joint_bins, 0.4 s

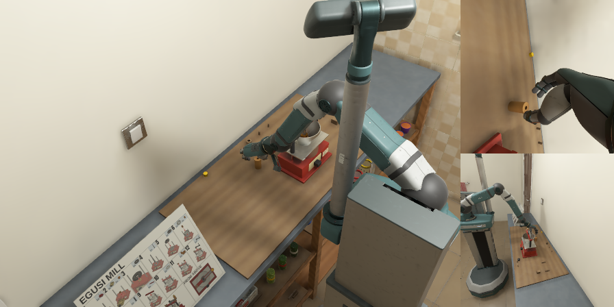R joints -86 56 96 -18 -44, 122 643 99, 44 24 -87, -49 87 0, 44, tips 15 17 124, 24 76 126, 6 76 125. Torso joints 739. Base. Camera -793 -190 1378, 48 51 -71, 67 -74 -8

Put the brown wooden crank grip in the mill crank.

133 149 109 126 128 117 128 128 128 128 128 128 128 128 128 128 128 128 128
